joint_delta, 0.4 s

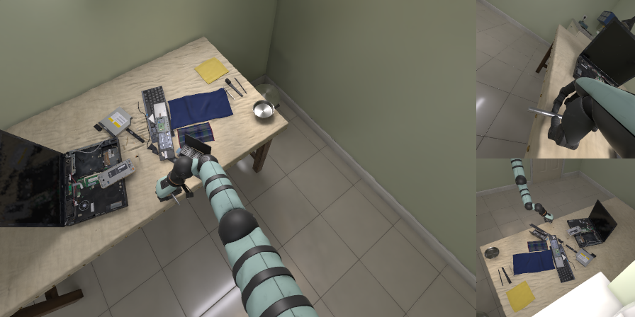R joints 10 38 37 -65 -49 -23, 539 97 770, 0 0 -100, 28 96 0, 0, tips 16 35 108, 21 53 110, 5 45 64, -12 42 58, -28 40 52. Torso joints 396. Base. Camera 246 -34 1576, 30 -22 -93, -59 -81 0

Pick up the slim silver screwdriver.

R497487502534511490501t501505498i500495497m500500500r500499501l500500500 B500500500
